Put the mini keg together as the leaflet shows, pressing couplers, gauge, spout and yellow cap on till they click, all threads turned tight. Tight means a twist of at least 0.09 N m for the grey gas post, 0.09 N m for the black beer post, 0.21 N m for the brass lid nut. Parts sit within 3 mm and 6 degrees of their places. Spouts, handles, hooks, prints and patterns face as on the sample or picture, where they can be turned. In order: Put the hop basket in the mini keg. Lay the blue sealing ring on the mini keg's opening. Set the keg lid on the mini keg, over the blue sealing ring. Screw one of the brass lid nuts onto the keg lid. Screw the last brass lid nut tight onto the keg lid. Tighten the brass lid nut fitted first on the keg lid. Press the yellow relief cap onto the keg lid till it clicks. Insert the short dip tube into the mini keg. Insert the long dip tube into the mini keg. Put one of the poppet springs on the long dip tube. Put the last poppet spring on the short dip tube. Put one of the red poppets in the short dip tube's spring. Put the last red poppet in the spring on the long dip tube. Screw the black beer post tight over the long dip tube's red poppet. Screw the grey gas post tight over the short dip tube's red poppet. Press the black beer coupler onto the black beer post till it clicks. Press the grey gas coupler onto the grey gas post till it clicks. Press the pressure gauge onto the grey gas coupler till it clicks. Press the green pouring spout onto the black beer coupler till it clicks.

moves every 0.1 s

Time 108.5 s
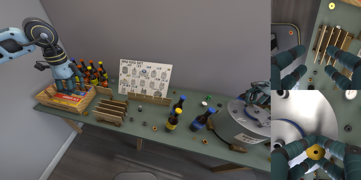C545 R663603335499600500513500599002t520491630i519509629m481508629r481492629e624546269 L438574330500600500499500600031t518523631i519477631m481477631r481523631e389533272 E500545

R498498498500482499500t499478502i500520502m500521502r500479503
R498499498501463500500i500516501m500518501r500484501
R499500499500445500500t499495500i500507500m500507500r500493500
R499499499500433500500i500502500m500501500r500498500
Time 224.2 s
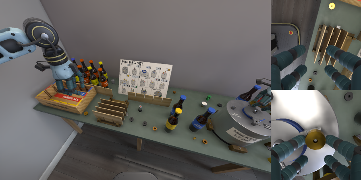C545 R670604331500600500570500571027t519478631i519521631m481520630r481480630e624552270 L438574330500600500499500600031t518523631i519477631m481477631r481523631e389532272 E500545

Rt499500500i500501500
Ri500501500m500497501r500503501
Rm500496501r500504501
R499499499t500503499i500495499m500498499r500502499
Rt500507498i500489497m500492497r500508497
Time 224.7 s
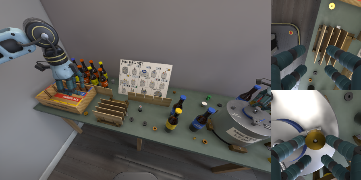C545 R670604331500600500571500571028t518478631i519522631m481516631r481485631e624552270 L438574330500600500499500600031t518523631i519477631m481477631r481523631e389532272 E500545

Rt500511497i500483495m500487494r500513494
Rt500511497m500488495r500512495
R498498499500502500500t500512496i500483494m500491496r500509496
R498499498500506500500m500495498r500505498
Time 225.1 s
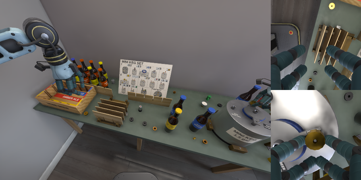C545 R670604331500600499571500571025t518479631i519520631m481507627r481494627e624552270 L438574330500600500499500600031t518523631i519477631m481477631r481523631e389532272 E500545

R497499497500512500500
R497498497501517500500
R497498497501514500500
hold
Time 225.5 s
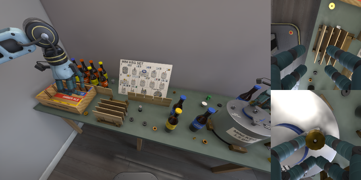C545 R670604330500600500581500559023t518479630i519519631m481507627r481494627e625552268 L438574330500600500499500600031t518523631i519477631m481477631r481523631e389532272 E500545

R498499499500503500500
hold
hold
hold
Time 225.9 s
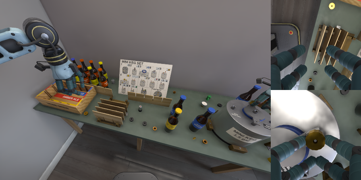C545 R670604330500600500582500557023t518480630i519519631m481507627r481494627e625552268 L438574330500600500499500600031t518523631i519477631m481477631r481523631e389532272 E500545

R496498498500519500500
R493498496500539500500e504497492 Le501500501
R491498496500553500500
R490499497500558500500
